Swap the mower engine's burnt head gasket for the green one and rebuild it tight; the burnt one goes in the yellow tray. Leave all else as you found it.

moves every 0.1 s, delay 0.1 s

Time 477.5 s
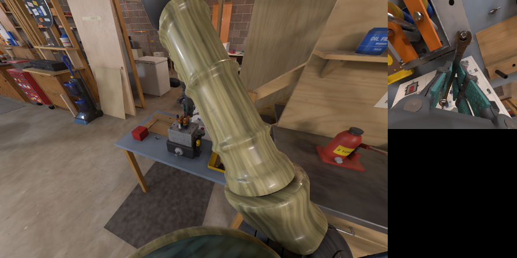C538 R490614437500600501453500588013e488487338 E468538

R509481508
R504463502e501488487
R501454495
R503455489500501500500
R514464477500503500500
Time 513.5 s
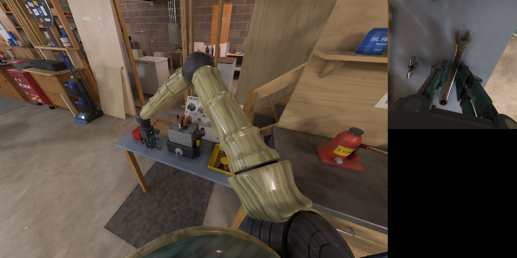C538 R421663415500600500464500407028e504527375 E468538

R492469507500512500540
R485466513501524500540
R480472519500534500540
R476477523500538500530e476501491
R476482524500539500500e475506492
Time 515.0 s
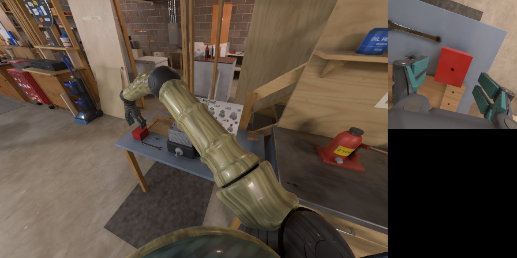C538 R394640441501600500407501538100e474536363 E468538

R500516500500500500496
R500533501
R500537501
R501529501
R501515499
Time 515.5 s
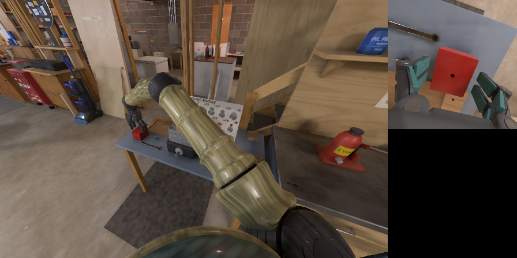C538 R395651441501600500407501538096e473542364 E468538

R500505499501500501476
hold
R501499500500500500500
hold
R500499500
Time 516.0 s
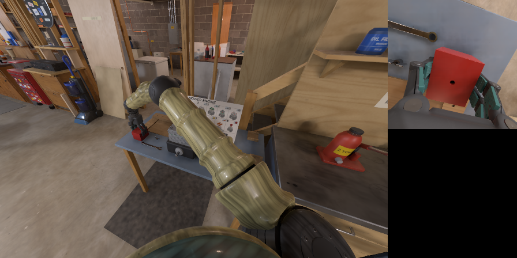C538 R395655441500600500407500538076e473544365 E468538

R500499499500500500495
hold
hold
hold
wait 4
R502481499
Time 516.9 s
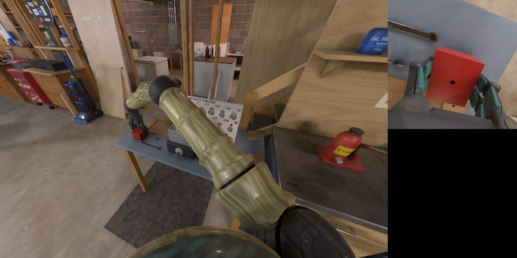C538 R395655441500600500407500538076e473544365 E468538

R508463497e512470499
R521455493
R533459489
R539462487
R540463486
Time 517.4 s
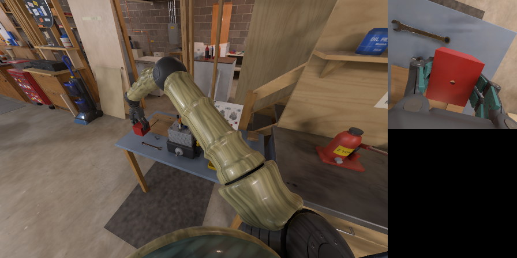C538 R403639438500600501407499538076e481526364 E468538

R540462487
R540461487e536458490
R540462487e537461489
R540463487e536463487
R540462486e536464485
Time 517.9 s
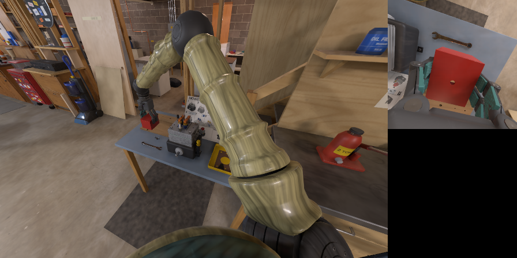C538 R425618431500600501407499538076e501501358 E468538

R540462486
R541462487
R540463487
R540463487
R540463487e539476481
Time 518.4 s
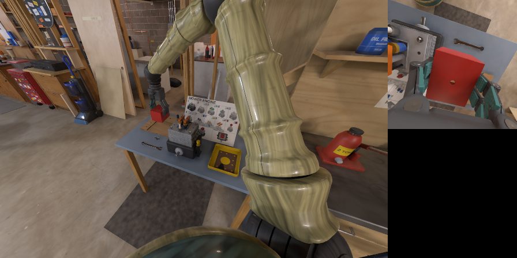C538 R448598424500600501407499538076e521482348 E468538

R541464487
R543467487
R547475485
R548486484499500499500
R540501487e532494489
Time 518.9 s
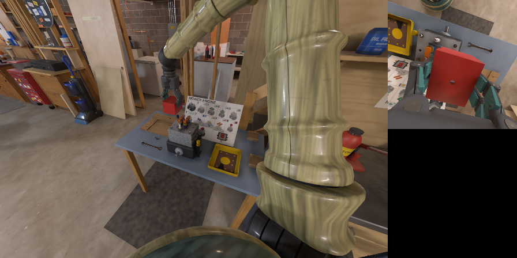C538 R471580417500600501407500538076e543469336 E468538

R528514491
R514524496
R504528499
R500527500
R499525499
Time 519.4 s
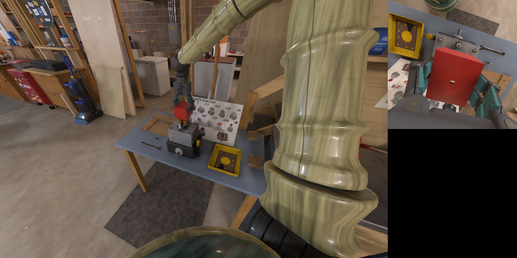C538 R484588413501600500407501538076e551469335 E468538

R500522499e497507511
R500518500
R500510500
hold
hold
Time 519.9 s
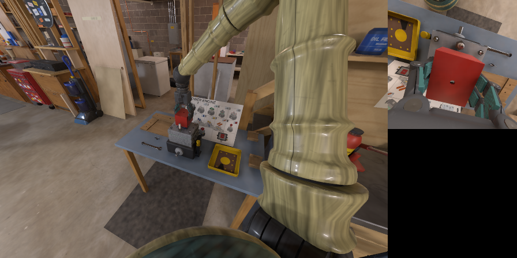C538 R484600413501600500407501538076e549472339 E468538

hold
hold
hold
R499500499
R499501499
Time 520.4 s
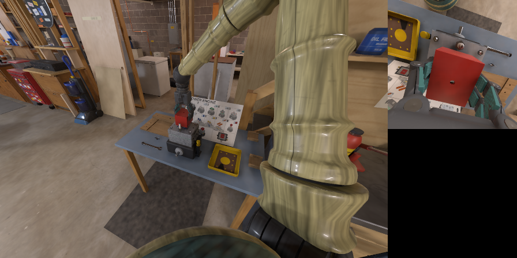C538 R484600413501600500407501538076e549472339 E468538

R500503499
R500504500
R500504500
R500504499
R500504499
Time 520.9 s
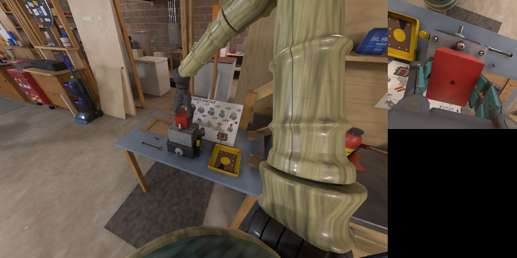C538 R484602413501600500407501538076e548473340 E468538

R500504500
R500504500
R499504499
R499504499
R500499499
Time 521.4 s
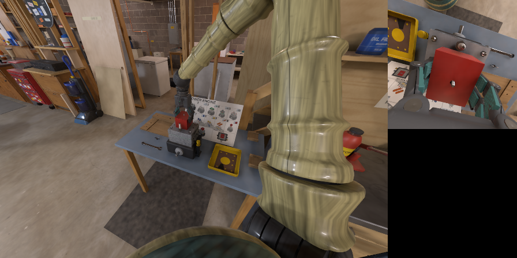C538 R484604413501600500407501538076e547473341 E468538

hold
R500499500
hold
hold
hold
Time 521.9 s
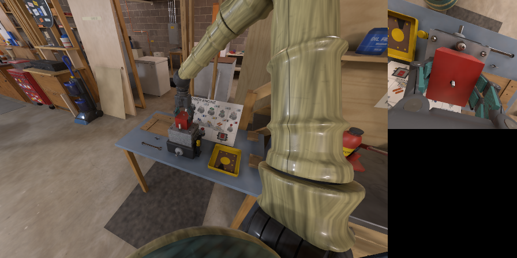C538 R484604413501600500407500538076e547473341 E468538

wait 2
R500500500
hold
R499501500
R499501499
R500500498
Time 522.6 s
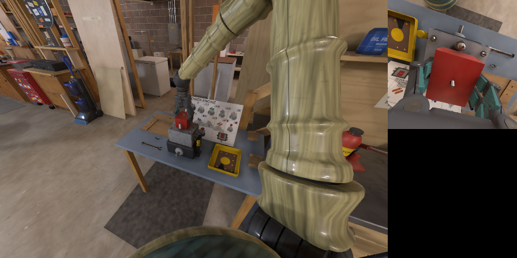C538 R484605413501600500407500538076e547474341 E468538

hold
R501499498
R502500499
R502501499
R501501500
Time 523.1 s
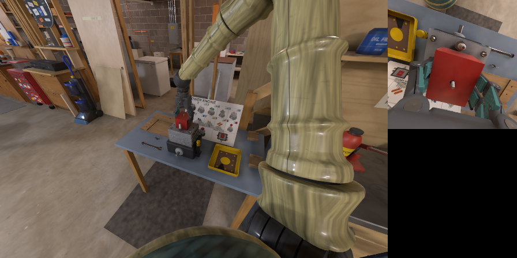C538 R484605413500600501407500537076e547474341 E468538

hold
R500501500
R500500499
hold
hold
R501501499
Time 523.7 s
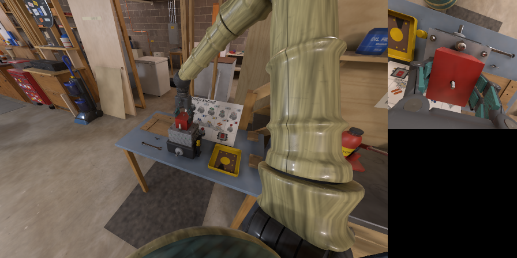C538 R484606413500600501407500537076e547474341 E468538

R501501499500500500516
hold
R500501499
hold
R499497500
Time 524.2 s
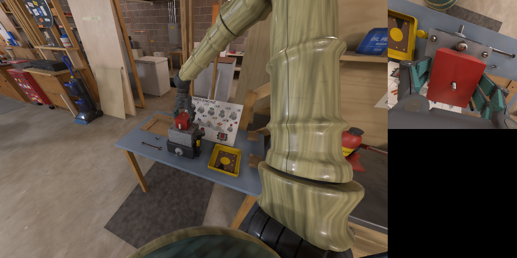C538 R484606413500600500407500537092e547474342 E468538

R499482500
R497467501500498500460
R484466505500488500460
R470475510500476499460e501508511
R459489516500467499472
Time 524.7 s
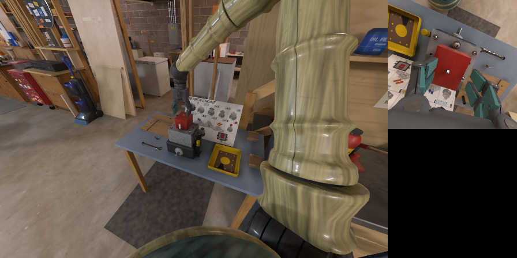C538 R479593415500600501403500525059e548472339 E468538

R453499518500463500500
R453512516500463500500
R455523515500465500500
R462536513500470501500e480535533
R470546512500475501500e482536530
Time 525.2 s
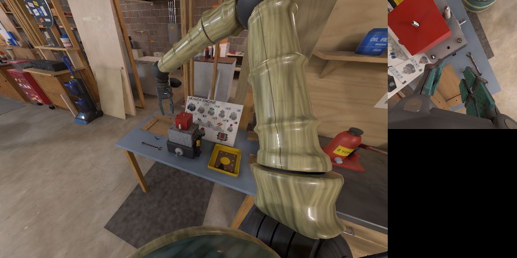C538 R455599423501600500408501460044e540485354 E468538

R475550510501478501500e480535527
R475550509501480501500e478535525
R474550508501480500500e478536523
R475551508501480500500
R476551509500480501500
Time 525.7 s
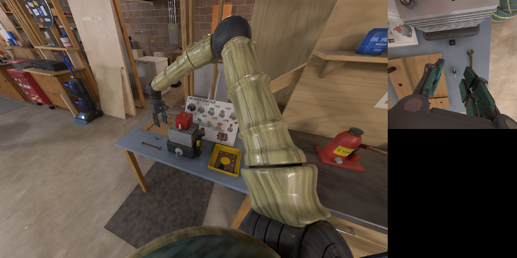C538 R442623428501600501429501430044e528505369 E468538

R475551508500480501500
R475551508501480501500
R476548507501482501500e478541514
R486530505501489500500e488528509
Re497509503
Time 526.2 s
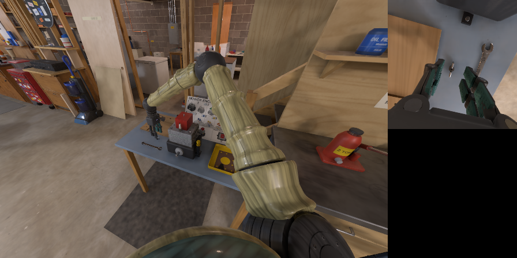C538 R428651433501600500461500408044e515527378 E468538

R500500499501499501500
hold
R499503499500500500478
R499510501
R499518500
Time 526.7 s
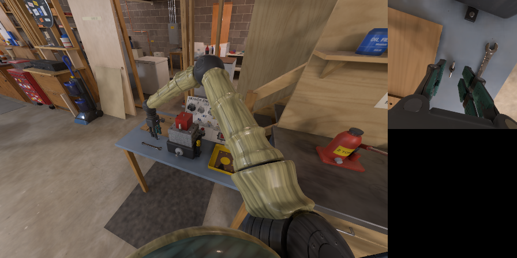C538 R428653433500600501463501407028e514530379 E468538

R499519500
R499514500
R500507500
R500501500500500500478
hold
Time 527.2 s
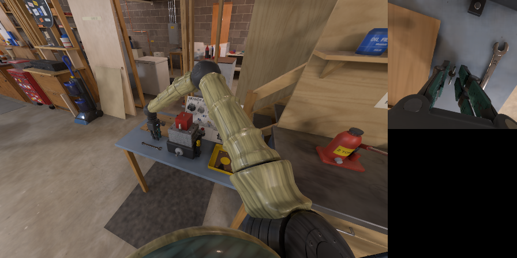C538 R427661433500600501463501407022e511534380 E468538

hold
R500500499
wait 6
R500501500
hold
hold
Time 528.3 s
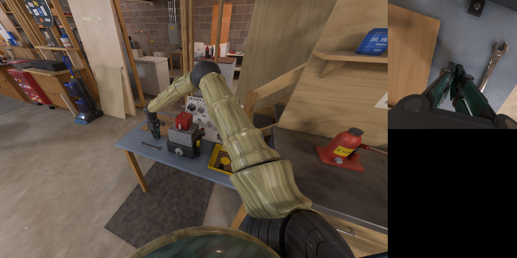C538 R427660434500600501463501407003e511534380 E468538

R505479498500493500500
R512458495500485500500
R520445492500477501500e539469496
R526446489500471500500e547472496
R528447490499467500500e549475495
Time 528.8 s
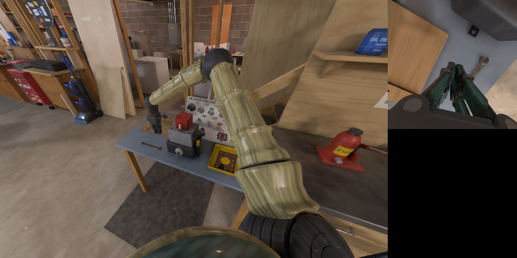C538 R433646432500600502483502401003e521525378 E468538

R529448489499466499500e548478494
R530447488499465499500e549482493
R532448488499463499500
R534450488499460499500
R535451487499458499500
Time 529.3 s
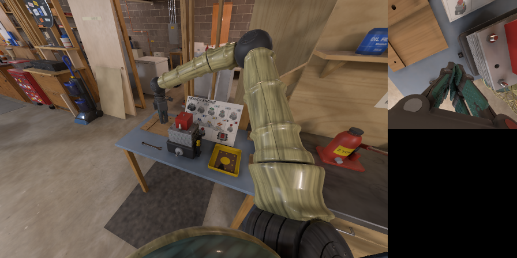C538 R451614425499600501553501415003e549512374 E468538

R536452486499457499500e552497490
R537454486499456500500e552502491
R538461486499455500500e550505490
R538469486500454499500e546508490
R537479486500454499500e543513492
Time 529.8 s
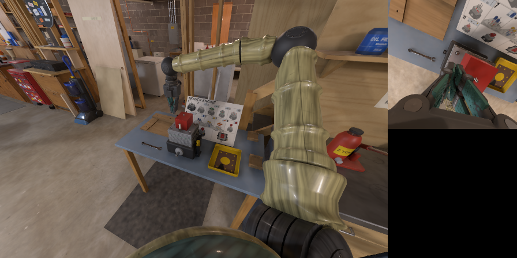C538 R471590418499600501598501483003e577510368 E468538

R533487487499457499500e538514493
R523502491499472499500e525514497
R511513496500488499500
R503512499500496499500
hold
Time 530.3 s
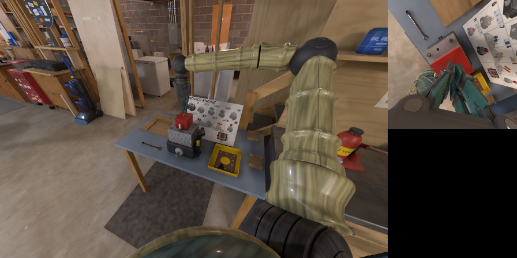C538 R484589413500600501594500534003e594517365 E468538

R500499498
hold
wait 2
R499500500
R499500500
R499501500
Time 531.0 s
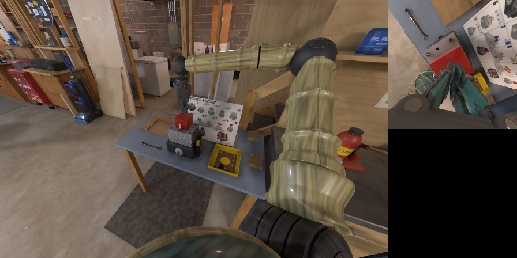C538 R484589413500600500594500535003e594518365 E468538

R499503500
R500504500
R500505499
R500505499
R499504500
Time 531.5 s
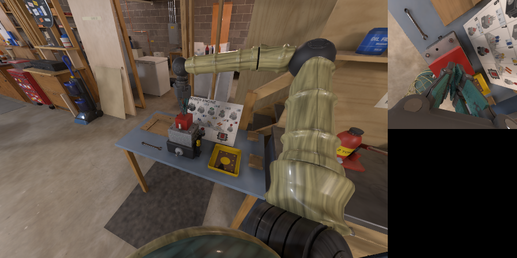C538 R484591413500600501594500535003e594518366 E468538

R499504500
R500499499
hold
hold
hold
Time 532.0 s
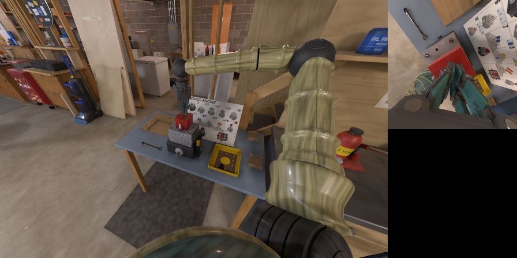C538 R484592413500600501594500535003e594518366 E468538

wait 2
R500500499499522500500
R500500499499544500500
R500500499500551500500e495487495
R500501499500552500500
R500500499499552500500e493486494
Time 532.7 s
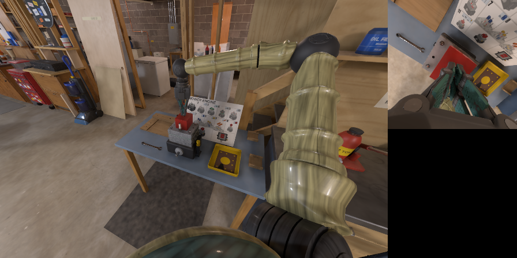C538 R484592413500600501600500493003e593514364 E468538

R499500500499552500500
R499500500500553500500e492483493
R499500500500554500500
R499500500500554500500e489481491
R499500500500554500500
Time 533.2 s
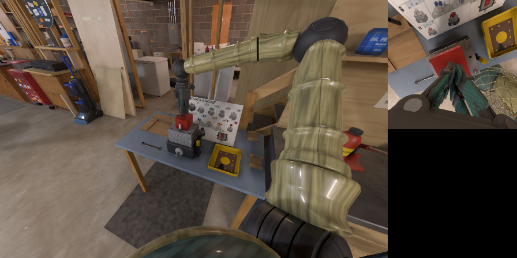C538 R484593413500600501539501408003e588505360 E468538

R499500500500554500500
R499500500500555500500e484477488
R499500501500555500500
R499500501500554500500e480476486
R499500501501554500500
